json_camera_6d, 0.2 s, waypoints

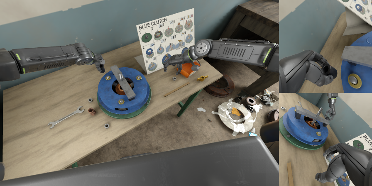R 175 -118 657, 0 51 86, -91 -36 21, 50, tips 13 8 104, 20 70 106, 6 71 105, -8 34 55, -17 33 50. L -220 -146 686, 0 52 85, -4 85 -52, 25, tips 13 -20 104, 20 -58 106, 5 -56 105, -8 -34 48, -18 -34 44. Base. Camera 1458, 0 -52 -85
{"right": {"position": [0.175, -0.118, 0.657], "rotation": [-0.413, 0.781, -0.468, -0.911, -0.357, 0.208], "gripper": 0.050, "thumb": [0.013, 0.008, 0.104], "index": [0.020, 0.070, 0.106], "middle": [0.006, 0.071, 0.105], "ring": [-0.008, 0.034, 0.055], "little": [-0.017, 0.033, 0.050]}, "left": {"position": [-0.220, -0.146, 0.686], "rotation": [0.999, 0.036, -0.025, -0.044, 0.853, -0.520], "gripper": 0.025, "thumb": [0.013, -0.020, 0.104], "index": [0.020, -0.058, 0.106], "middle": [0.005, -0.056, 0.105], "ring": [-0.008, -0.034, 0.048], "little": [-0.018, -0.034, 0.044]}, "base": [0.000, 0.000, 0.000]}

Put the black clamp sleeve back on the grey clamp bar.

{"right": {"position": [0.235, -0.119, 0.681], "rotation": [-0.593, 0.691, -0.413, -0.805, -0.510, 0.303], "gripper": 0.051, "thumb": [0.013, 0.008, 0.104], "index": [0.020, 0.070, 0.106], "middle": [0.006, 0.071, 0.105], "ring": [-0.008, 0.034, 0.055], "little": [-0.017, 0.033, 0.050]}, "left": {"position": [-0.188, -0.151, 0.631], "rotation": [0.996, 0.073, -0.048, -0.087, 0.845, -0.527], "gripper": 0.010, "thumb": [0.014, -0.034, 0.100], "index": [0.019, -0.050, 0.104], "middle": [0.005, -0.050, 0.103], "ring": [-0.008, -0.034, 0.048], "little": [-0.018, -0.034, 0.044]}, "base": [0.000, 0.000, 0.000]}
